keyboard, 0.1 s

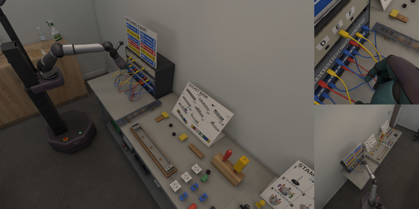R -260 797 1275, 4 81 59, 69 40 -60, 26, tips 15 19 124, 15 75 126, 7 44 74, -10 41 66, -22 39 59. Base. Camera 1842, 2 70 71, 100 -2 0

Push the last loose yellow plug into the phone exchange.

esc
